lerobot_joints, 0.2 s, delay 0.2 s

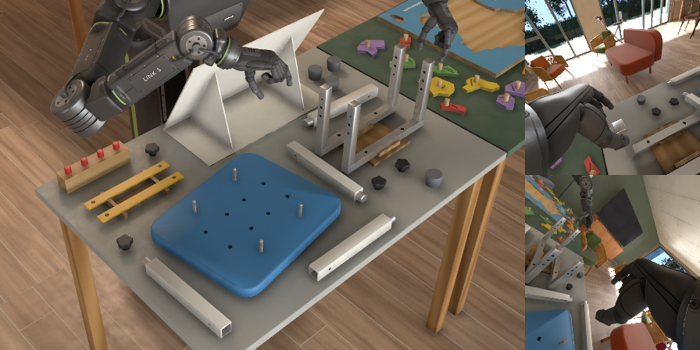R joints 59 55 -34 121 83 -65 -4, 495 -140 318, 33 23 -91, 48 80 37, 34, tips 12 7 104, 13 71 105, 5 36 62, -8 34 56, -18 33 50. L joints 121 74 -122 98 106 -43 25, 550 335 233, 0 -42 -91, -100 1 0, 34, tips 12 -7 105, 12 -72 106, 5 -36 63, -9 -34 55, -18 -33 50. Torso joints 620. Base. Camera 1412 -1036 1203, -55 52 -66, 68 73 1
{"right_j1.pos": 59.0, "right_j2.pos": 55.3, "right_j3.pos": -33.9, "right_j4.pos": 121.4, "right_j5.pos": 82.8, "right_j6.pos": -64.5, "right_j7.pos": -3.6, "right_grip.pos": 42, "right_thumb_x.pos": 12.5, "right_thumb_y.pos": 7.3, "right_thumb_z.pos": 104.2, "right_index_x.pos": 12.6, "right_index_y.pos": 71.4, "right_index_z.pos": 105.3, "right_middle_x.pos": 5.2, "right_middle_y.pos": 36.4, "right_middle_z.pos": 62.4, "right_ring_x.pos": -8.4, "right_ring_y.pos": 33.8, "right_ring_z.pos": 55.6, "right_little_x.pos": -17.8, "right_little_y.pos": 32.7, "right_little_z.pos": 50.2, "left_j1.pos": 121.0, "left_j2.pos": 74.4, "left_j3.pos": -122.2, "left_j4.pos": 98.1, "left_j5.pos": 106.0, "left_j6.pos": -43.4, "left_j7.pos": 25.2, "left_grip.pos": 42, "left_thumb_x.pos": 12.4, "left_thumb_y.pos": -7.2, "left_thumb_z.pos": 104.6, "left_index_x.pos": 12.4, "left_index_y.pos": -71.6, "left_index_z.pos": 105.6, "left_middle_x.pos": 5.4, "left_middle_y.pos": -36.3, "left_middle_z.pos": 62.7, "left_ring_x.pos": -8.6, "left_ring_y.pos": -33.5, "left_ring_z.pos": 55.0, "left_little_x.pos": -18.2, "left_little_y.pos": -32.9, "left_little_z.pos": 50.3, "t1.pos": 619.7, "forward.pos": 0.0, "left.pos": 0.0, "turn_left.pos": 0.0}

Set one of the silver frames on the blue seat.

{"right_j1.pos": 71.3, "right_j2.pos": 36.4, "right_j3.pos": -51.6, "right_j4.pos": 111.6, "right_j5.pos": 74.2, "right_j6.pos": -69.0, "right_j7.pos": -13.0, "right_grip.pos": 43, "right_thumb_x.pos": 13.1, "right_thumb_y.pos": 6.8, "right_thumb_z.pos": 104.7, "right_index_x.pos": 12.8, "right_index_y.pos": 71.4, "right_index_z.pos": 105.3, "right_middle_x.pos": 5.2, "right_middle_y.pos": 36.4, "right_middle_z.pos": 62.5, "right_ring_x.pos": -8.4, "right_ring_y.pos": 33.8, "right_ring_z.pos": 55.6, "right_little_x.pos": -17.5, "right_little_y.pos": 32.7, "right_little_z.pos": 50.3, "left_j1.pos": 121.0, "left_j2.pos": 74.5, "left_j3.pos": -122.1, "left_j4.pos": 98.2, "left_j5.pos": 106.1, "left_j6.pos": -43.5, "left_j7.pos": 25.1, "left_grip.pos": 42, "left_thumb_x.pos": 12.1, "left_thumb_y.pos": -7.8, "left_thumb_z.pos": 104.8, "left_index_x.pos": 12.1, "left_index_y.pos": -71.3, "left_index_z.pos": 105.4, "left_middle_x.pos": 5.5, "left_middle_y.pos": -36.3, "left_middle_z.pos": 62.8, "left_ring_x.pos": -8.7, "left_ring_y.pos": -33.6, "left_ring_z.pos": 54.9, "left_little_x.pos": -17.8, "left_little_y.pos": -32.7, "left_little_z.pos": 50.7, "t1.pos": 619.2, "forward.pos": 0.0, "left.pos": 0.0, "turn_left.pos": 0.0}
